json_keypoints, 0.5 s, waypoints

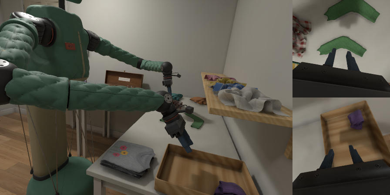R 942 -262 883, 62 -2 -78, -3 -100 0, 48. L 753 325 947, 24 2 -97, 7 -100 0, 33. Base. Camera 931 -850 1213, -29 92 -25, 94 32 8
{"right": {"points": [867.0, -259.4, 976.6, 942.7, -227.5, 882.7, 940.9, -295.7, 882.8]}, "left": {"points": [724.1, 322.9, 1063.0, 754.8, 298.2, 946.6, 751.3, 351.3, 946.5]}, "base": [0.0, 0.0, 0.000]}

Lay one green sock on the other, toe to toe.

{"right": {"points": [843.5, -157.9, 987.7, 910.6, -134.6, 887.0, 906.8, -190.8, 887.3]}, "left": {"points": [745.6, 339.5, 1049.8, 775.7, 318.0, 932.9, 768.0, 367.7, 932.6]}, "base": [0.0, -0.1, 0.000]}
